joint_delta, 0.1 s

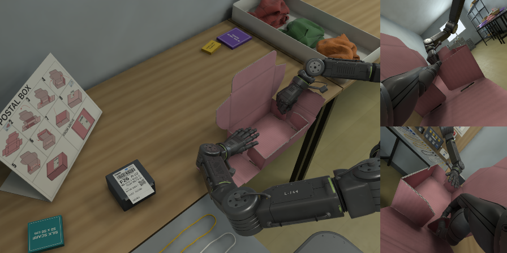R joints 51 40 -62 86 99 -58 -58, 515 -96 46, 2 16 -99, 7 98 17, 0, tips 14 29 91, 16 40 92, 6 39 52, -9 36 46, -18 35 42. L joints 53 47 -78 75 144 -54 -94, 494 138 17, -4 -48 -88, -10 88 -47, 23, tips 45 -88 62, 22 -119 83, 3 -129 86, -15 -122 81, -33 -103 71. Torso joints 696. Base. Camera -7 832 1076, 50 -44 -74, -65 -76 1

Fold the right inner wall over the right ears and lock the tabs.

R498495500487506498495501t504515491i503490491m500499501r500500500l500500500 L498485499491493509500503t504503502i501499498m500500500r500500500l500500500 B500500500
